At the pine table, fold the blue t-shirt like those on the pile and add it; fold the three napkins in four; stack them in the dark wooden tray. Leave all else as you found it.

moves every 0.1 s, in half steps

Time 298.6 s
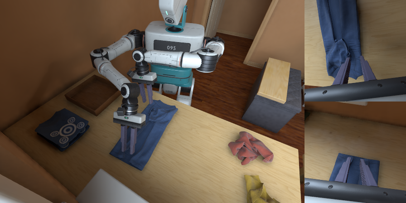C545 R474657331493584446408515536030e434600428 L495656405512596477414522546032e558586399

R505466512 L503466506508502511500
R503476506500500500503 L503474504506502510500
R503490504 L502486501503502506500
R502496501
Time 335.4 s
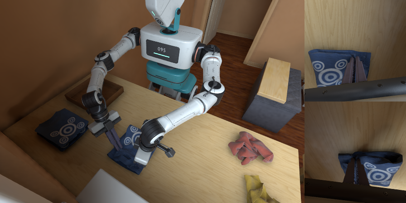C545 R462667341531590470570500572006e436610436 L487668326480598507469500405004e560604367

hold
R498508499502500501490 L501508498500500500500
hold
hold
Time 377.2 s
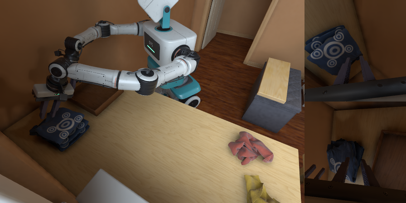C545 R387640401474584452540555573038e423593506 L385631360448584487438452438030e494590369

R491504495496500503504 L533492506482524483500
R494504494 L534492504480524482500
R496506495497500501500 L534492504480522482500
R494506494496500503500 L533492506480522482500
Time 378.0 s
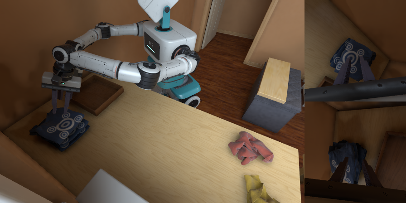C545 R384643399472581448539559571046e422596506 L400627363466591475410460480030e496583369

R496506495 L535496507482524483500
R494506494497500501500 L545494506486526484500
R492508494496500503503 L554494506491526484500
R492510494496500503500 L562492508492528485500
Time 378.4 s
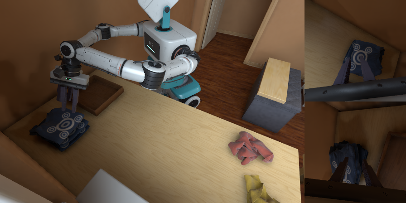C545 R383644398471579446538561569047e422597506 L411626365471592472404471502030e500581366

R492510494496500503500 L568490509495530484500
R493510492496500503500 L570492508498532483500e546488473
R493510492496500503500 L569494507497532485500
R492510494 L569494507497530485500
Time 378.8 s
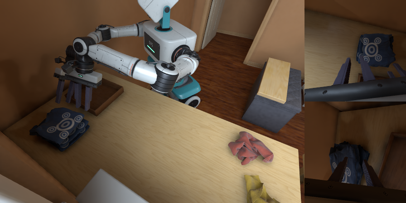C545 R381647396469577444537564568049e422599506 L426625366476594475405482527030e511579360

R492510494497500501500 L570494508498530483500
R495512493495500502500 L570494508498530483500
R493512492 L569494507498530483500
R493512492496500503500 L570496510497530485500
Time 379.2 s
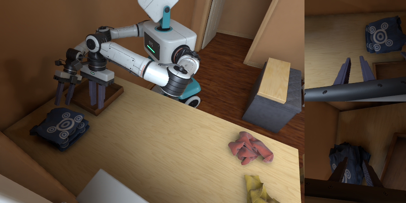C545 R380649394469576442536565566049e422601505 L440623368481596478411493546030e520579355

R494514490 L567498511497532485500
R493516492 L560500511498532490500
R494516490 L551500511500532496500
R494514490499500502500 L541500508501530498500
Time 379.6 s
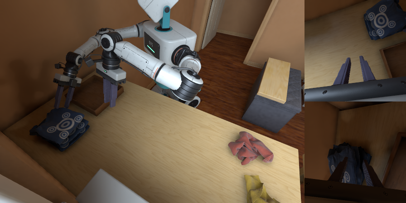C545 R378653392468575442536567566049e423603503 L454623371482596481427500569030e529581352

R496512491 L532500508501524498500
R496510495 L523500508500516500500
R497508496 L515500506500512500500
L508502502
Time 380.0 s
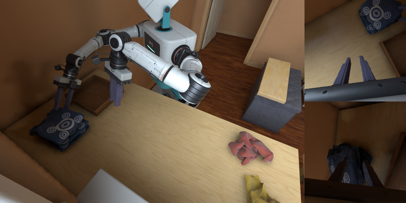C545 R378654391468574441535567565049e424604502 L459623373479596483436500577030e535583350

hold
hold
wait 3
L497500501
hold
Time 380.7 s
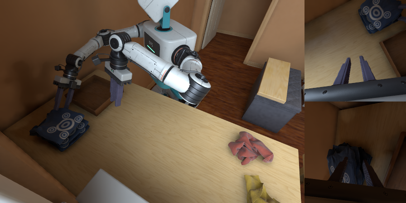C545 R377655391468574441535567566049e424605501 L459623373480597484436500577030e535583350

hold
hold
R497504496498500499488
R497508496498500499477
R497510496500500500500 L500500500
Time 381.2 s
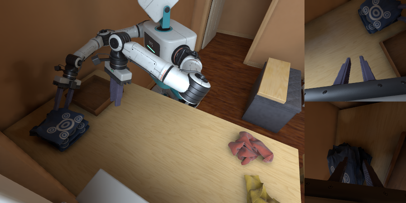C545 R377655391468574441536567565048e424605501 L459623373480597484436500577030e535583350

R497514494500500500466
R497512494
R496504498
hold
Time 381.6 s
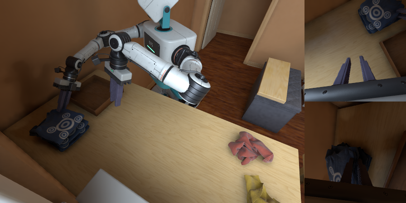C545 R377657390468574441535567565015e425606500 L459623373480597484436500577030e535583350

hold
R500502500500500500493
R500502500500500500493
R499504502
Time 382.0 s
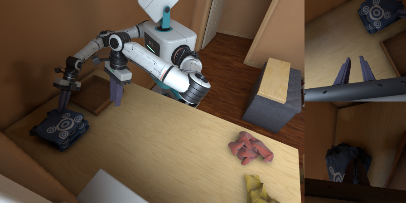C545 R377657390468574441535567565008e425606500 L459623373480597484436500577030e535583350

hold
hold
R500502500
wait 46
R502502501
R504500502502502501500
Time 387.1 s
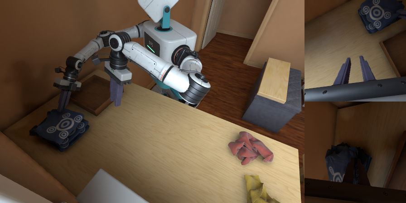C545 R377657390468574441536567565008e424606500 L459623373480597484436500577030e535583350

R507500504502504501500
R509498505500504500500
R511498506500506500500
R511498506501506498500
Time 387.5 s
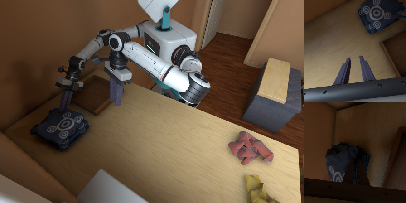C545 R379657391465574442537567564008e424605502 L459623373480597484436500577030e535583350

R511498506501506498500
R512500504500506500500
R512500504500506500500
R512502504500506500500
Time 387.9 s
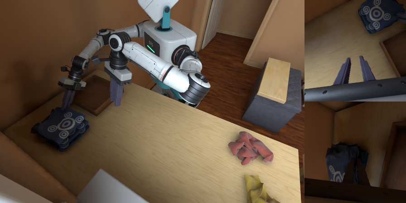C545 R381657392463574444541567562008e423604503 L459623373480597484436500577030e535583350

R510502503500504500500
R508500502501504498500
R508500502
R506502501500502500500
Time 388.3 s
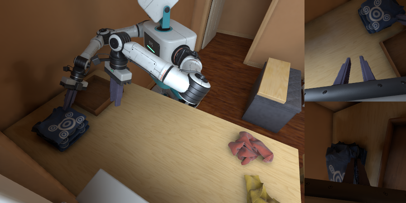C545 R383657393461574445543567561008e423604503 L459623373480597484436500577030e535583350

hold
hold
hold
R502498501500500500508
R501496503500500500520
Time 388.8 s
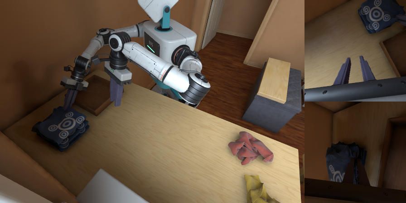C545 R383657393461574445543567560008e423604504 L459623373480597484436500577030e535583350

R501496503
R503494504501500498524
R503492506
R505490507
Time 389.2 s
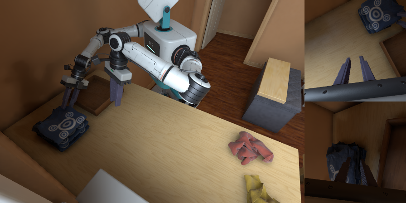C545 R384655394461574446543567560032e423603504 L459623373480597484436500577030e535583350

R508490511
R510490512
R505494507
R501498503
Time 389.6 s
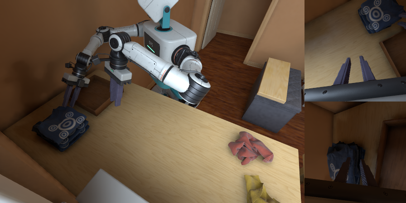C545 R385654396461574446543567560032e422602507 L459623373480597484436500577030e535583350

hold
hold
R504494505
R508486511
R513476518
